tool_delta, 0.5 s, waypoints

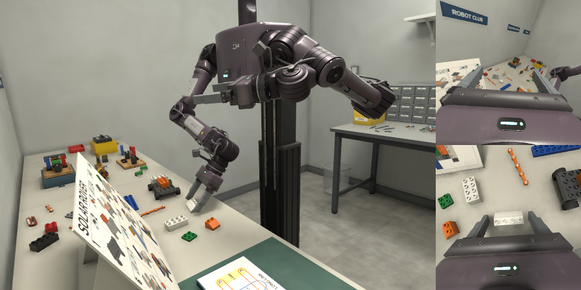R -106 411 848, -59 77 -24, -38 0 93, 86. L -26 44 701, -92 7 38, 37 -16 92, 110. Base. Camera 1233, -1 25 97, 100 6 0

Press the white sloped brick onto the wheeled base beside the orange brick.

R500500500500500500440 L500500500500500500500 B500500500
